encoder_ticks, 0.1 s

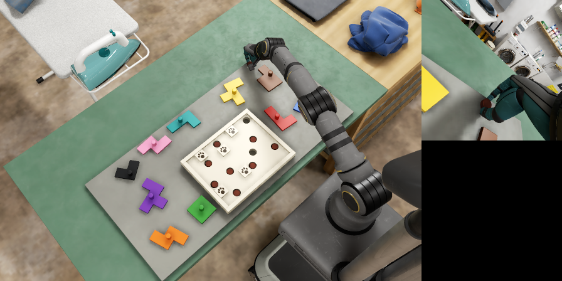R joints 10 64 -19 52 35 31 -25, 680 -187 26, 0 0 -100, 98 -22 0, 9, tips 13 23 104, 13 54 105, 6 37 62. Torso joints 564. Base. Camera 4 559 1323, 36 -29 -89, -66 -75 -3
2164,2778,1834,2641,2441,2400,1768,9,13,23,104,13,54,105,6,37,62,564,0,0,2048

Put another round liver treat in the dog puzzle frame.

2164,2778,1834,2641,2441,2400,1768,0,14,34,101,15,44,103,6,37,59,564,0,0,2048
